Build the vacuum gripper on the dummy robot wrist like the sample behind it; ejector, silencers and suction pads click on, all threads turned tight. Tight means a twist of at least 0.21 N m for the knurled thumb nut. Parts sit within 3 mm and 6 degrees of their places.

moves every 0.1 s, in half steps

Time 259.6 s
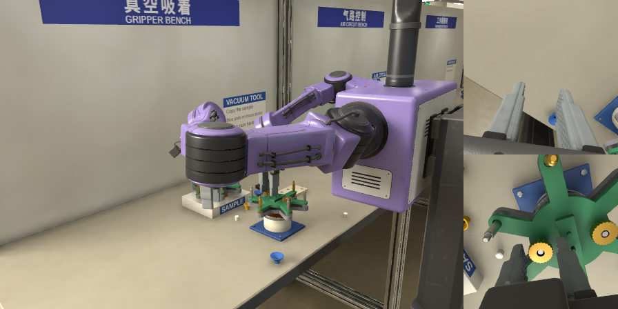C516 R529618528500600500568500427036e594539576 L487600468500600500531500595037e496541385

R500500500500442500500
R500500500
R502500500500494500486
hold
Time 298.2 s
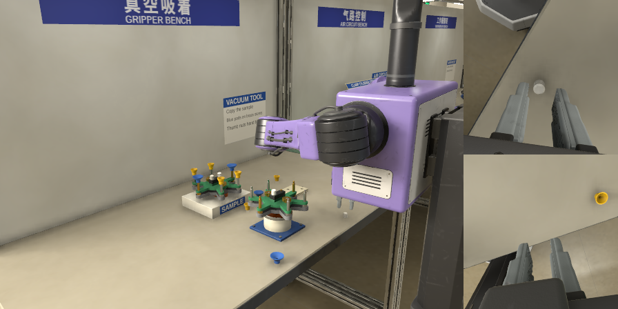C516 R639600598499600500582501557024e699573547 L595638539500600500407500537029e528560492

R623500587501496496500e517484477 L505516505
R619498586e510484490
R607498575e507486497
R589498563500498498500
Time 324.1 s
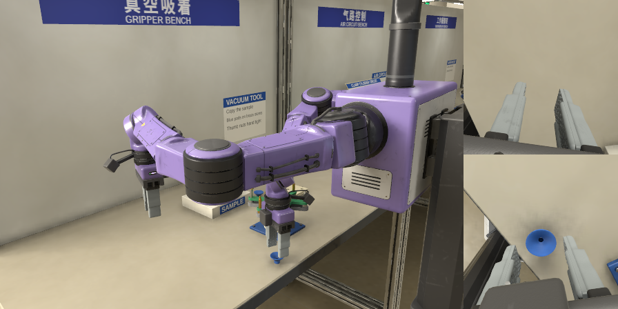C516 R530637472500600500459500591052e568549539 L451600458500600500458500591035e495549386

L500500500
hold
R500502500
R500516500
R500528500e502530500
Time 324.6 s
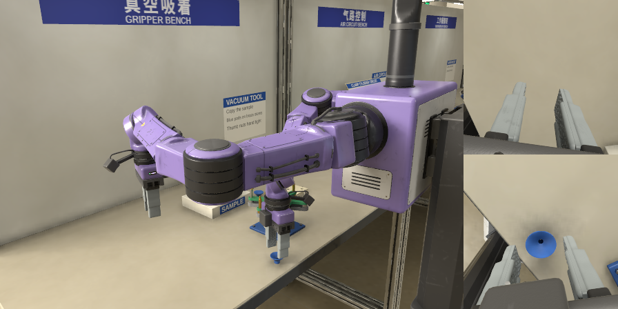C516 R530638472500600500459500591052e568549539 L451600458500600500458500591035e495549386

R500534500e502542498
R500530500e504544501
R500520500
hold
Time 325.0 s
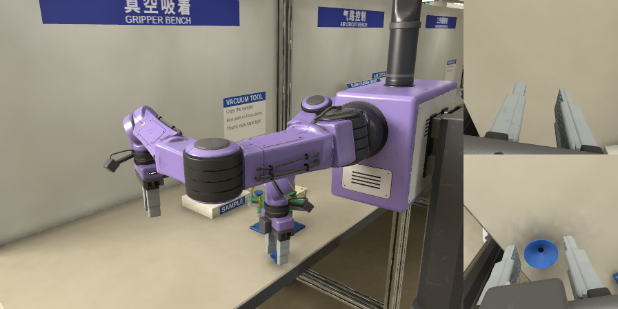C516 R530643472500600500459500591052e568555539 L451600458500600500458500591035e495548386

hold
R500500500500500500460
R500500500500500500460
R500500500500500500463
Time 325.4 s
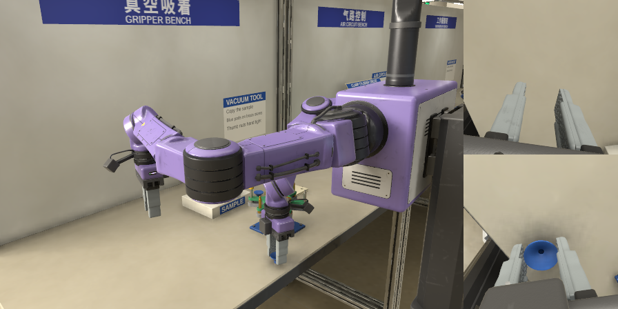C516 R530643472500600500459500591036e568556539 L451600458500600500458500591035e495548386

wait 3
R500480500
R500456502
R497426514e503458523
R494406529e509448537
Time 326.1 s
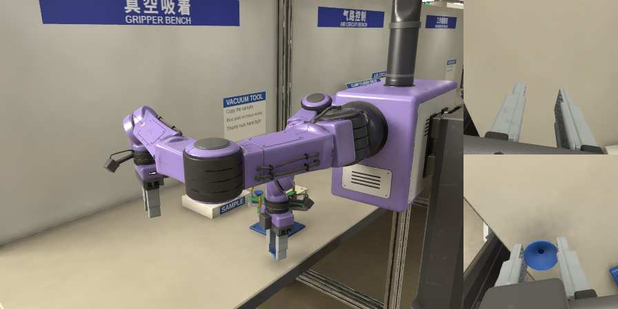C516 R529638472500600500459500591036e568552541 L451600458500600500458500591035e495548386

R487398552e518444551 Le500500498
R481400572e524446560
R478404587e531448566 Le502504498
R477406593e536450565
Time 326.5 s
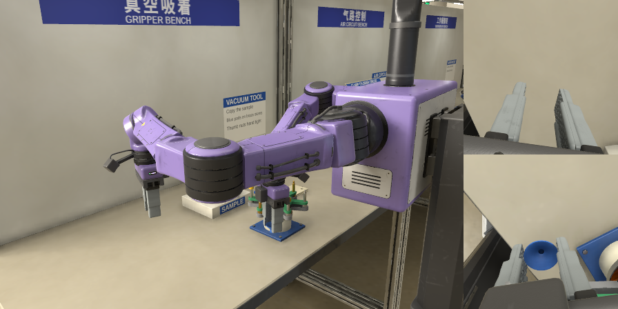C516 R527622482499600500459500591036e572544550 L451600458500600500458500591035e495548386

R476408595e538452561
R476410595e540454555
R476418595e537464548
R477434591
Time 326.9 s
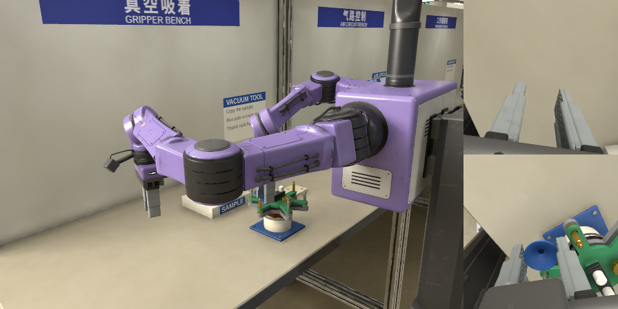C516 R524609495500600500459500591036e578536559 L451600458500600500458500591035e495549386

R481470572
R488504547
R495518524
hold
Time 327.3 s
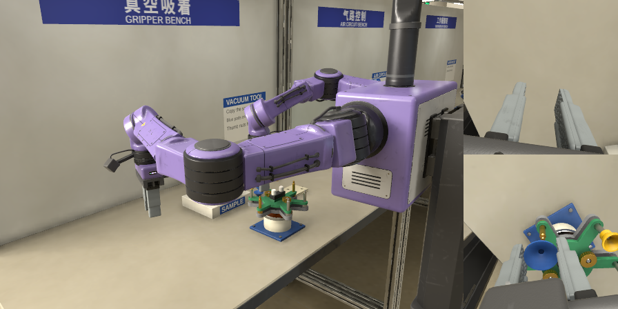C516 R521605507500600500459500591036e581536563 L451600458500600500458500591035e495549386

R500506502
hold
hold
hold
R500510500
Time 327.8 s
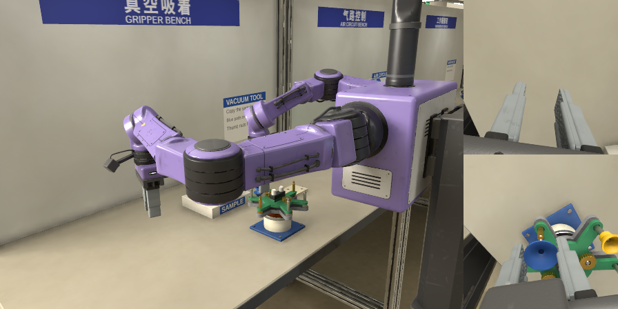C516 R521606507500600500459500591036e581536563 L451600458500600500458500591035e495549386

R500518500
R500526500
R500528500
R500532500e496522499
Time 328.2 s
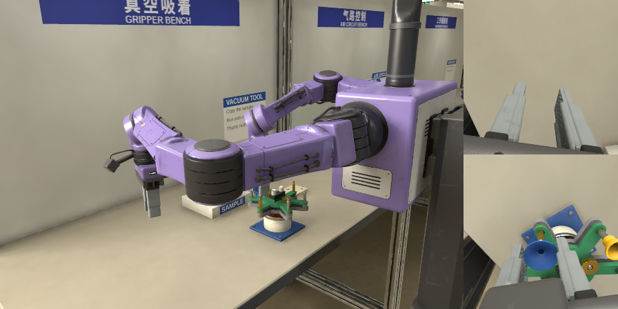C516 R520609507500600500459500591036e581538563 L451600458500600500458500591035e495549386

R500532500e496524499
hold
hold
R500512502
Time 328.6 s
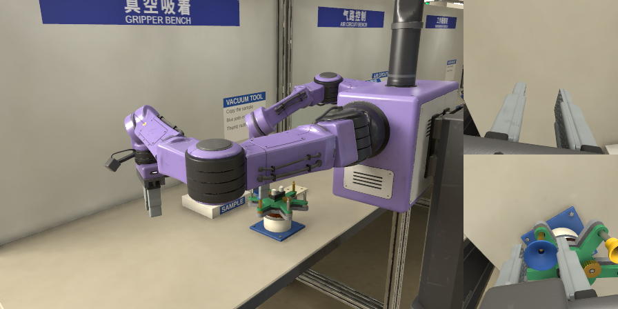C516 R520610507499600500459499591036e580539563 L452599457500600500458500591035e495549386

R500500502
R502496500
R502496500
R502496500
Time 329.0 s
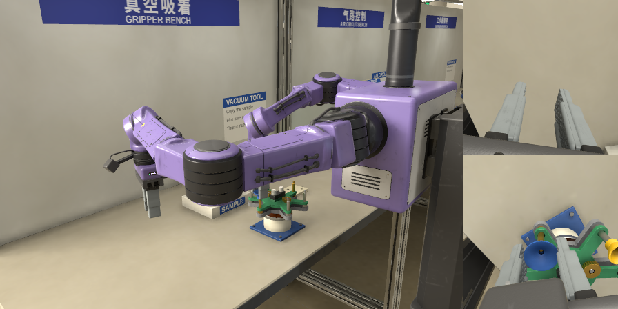C516 R520610507500600500459500591036e580538563 L451600458500600500458500591035e495549386

hold
hold
hold
R500500500
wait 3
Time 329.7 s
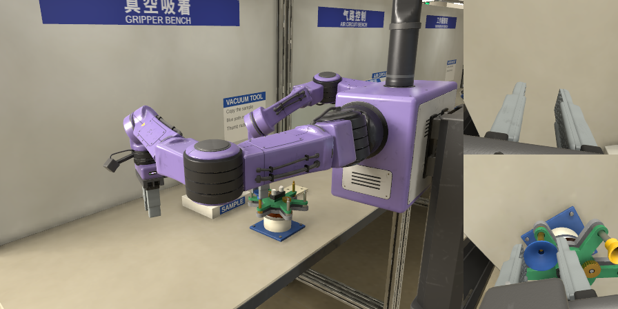C516 R520610507500600500459500591036e580538563 L451600458500600500458500591035e495549386

R502500500500500500511
hold
hold
hold
R500490500
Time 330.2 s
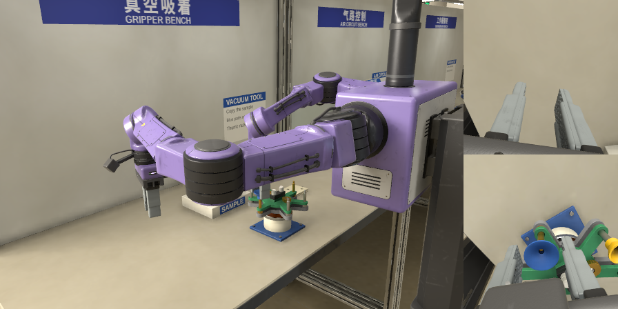C516 R521610507500600500459500591047e580538563 L451600458500600500458500591035e495549386

R500466502
R501446516500502500500
R502440549500504500500e531472529
R505452587500506500505e546484546
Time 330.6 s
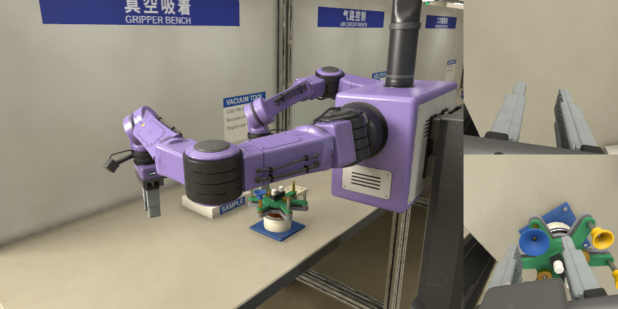C516 R521603510500600500460500592047e582534565 L451600457500600500458500591035e495549386

R506472620500508500500e557498559
R508490639500510500500e561504560
R509500647500512498500e566510558
R508506649500512498500e563514552
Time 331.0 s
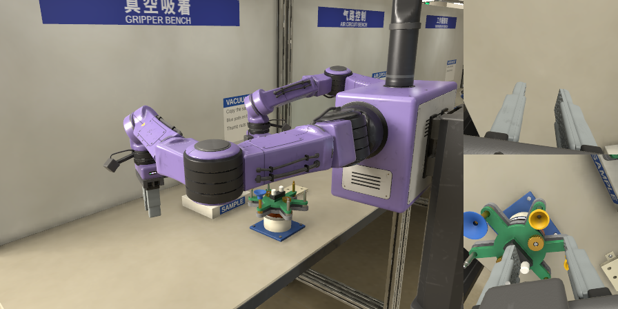C516 R521601532500600500465500594052e592534574 L451600458500600500458500591035e495549386

R509510647500512498500e562520547
R509520645500512500500
R507536642500512500500
R507554636500512500500
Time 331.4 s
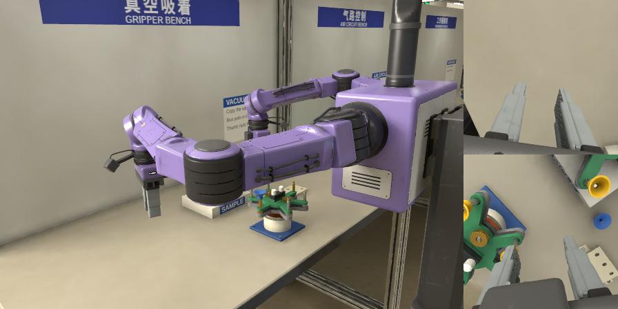C516 R522604555500600499471501596052e601538581 L451600458500600500458500591035e495549386

R507574626502510500500e529544520
R507588616502512500500e523556517
R506598609502512500500e516558511
R507602604502512500500e511558504
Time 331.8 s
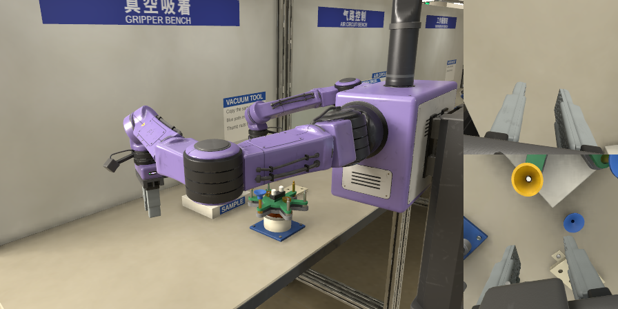C516 R523618574500600500477501597052e605546584 L451600458500600500458500591035e495549386

R506606597502510500500e502558498 Le498502500
R506602581502510500500e495556495
R503592556500508500500
R500570531
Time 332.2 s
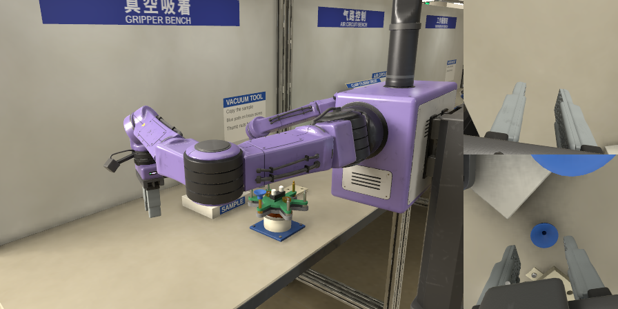C516 R524634586501600499482501598052e605555583 L451600458500600500458500591035e495549386

R500542512502504502500
hold
hold
R500500500500500500500
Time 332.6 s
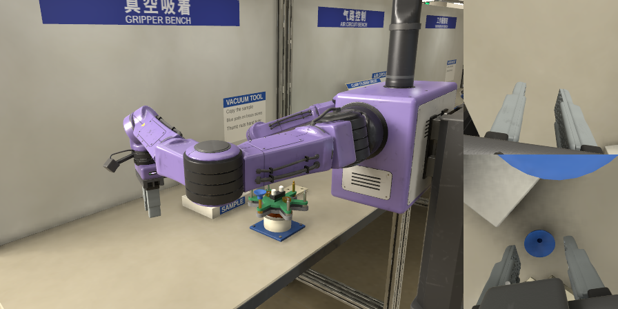C516 R524637587500600500484500599052e604557583 L451600458500600500458500591035e495549386

R500500500
hold
hold
R498512498
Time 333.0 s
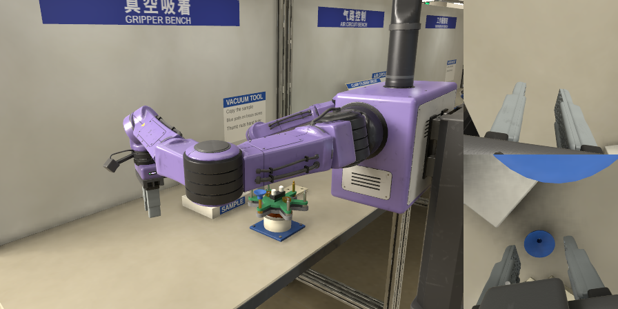C516 R524637587500600500484500599052e604557583 L451600458500600500458500591035e495549386

R498526498
R498534498
R498532498
R500520500
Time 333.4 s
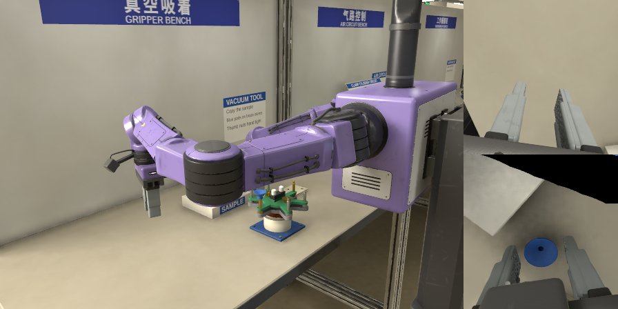C516 R524642587500600500484500599052e603559582 L451600458500600500458500591035e495549386

R500512500
hold
R500502500500500500460
R500500500500500500460
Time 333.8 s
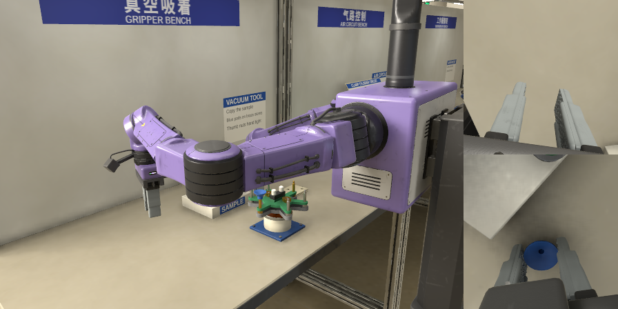C516 R524643587500600500484500599037e602560581 L451600458500600500458500591035e495549386

R500500500500500500463
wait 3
R500478498
R503454495e516482510
R513428478
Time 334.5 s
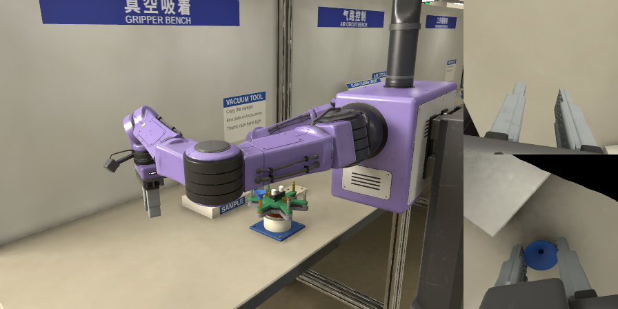C516 R524641586500600500484500599036e603558582 L451600458500600500458500591035e495549386

R525414458
R539414430
R549420412e546450524
R556426399e543454521
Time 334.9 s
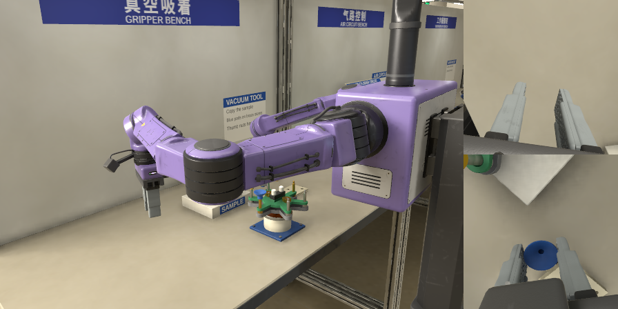C516 R528628578499600501483499599036e609551586 L451600458500600500458500591035e495549386

R557428393e538454514
R559428394e532454511 Le500500500
R559430392e527454508
R559428394e522454504
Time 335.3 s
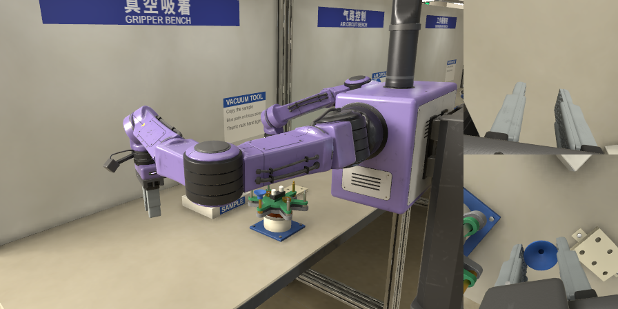C516 R537616561499600501483499599036e615544588 L451600458500600500458500591035e495549386

R559430394
R558436396
R556444399
R545472419
